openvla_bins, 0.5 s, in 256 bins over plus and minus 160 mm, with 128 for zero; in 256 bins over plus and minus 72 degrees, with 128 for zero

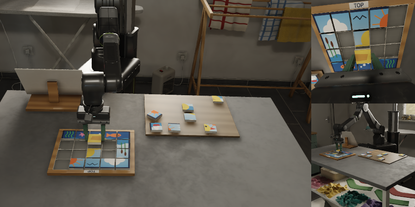R -222 120 1266, -6 83 55, -100 -2 -8, 47. Base. Camera 862, 6 -83 -55

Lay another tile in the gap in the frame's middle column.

127 143 138 128 128 128 98 128 128 128
